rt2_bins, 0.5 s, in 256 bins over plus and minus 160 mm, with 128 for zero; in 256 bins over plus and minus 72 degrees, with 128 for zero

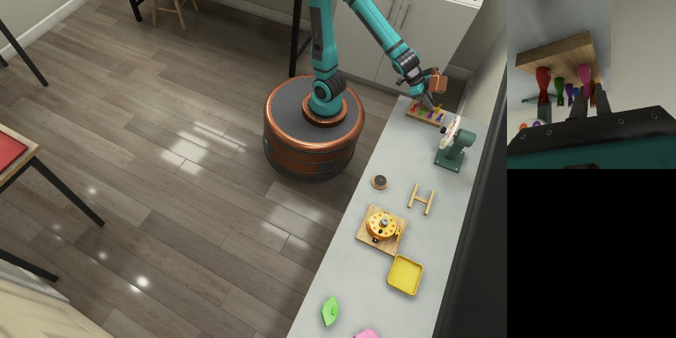R 527 -135 849, 72 -7 -69, 10 99 1, 15. Base. Camera 330 -1342 1952, -26 46 -85, 89 45 -3

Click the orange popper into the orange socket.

0 122 93 166 170 124 79 255 128 128 128
